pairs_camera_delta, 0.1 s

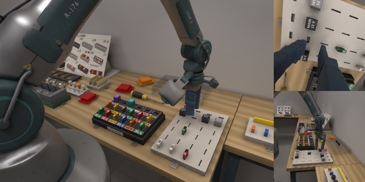R 212 81 732, 6 88 47, -58 42 -70, 33. Base. Camera 504, -9 -87 -49

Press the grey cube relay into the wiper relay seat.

position x=+53 y=+12 z=-21 rotation rx=+0.1 ry=+0.3 rz=-0.5
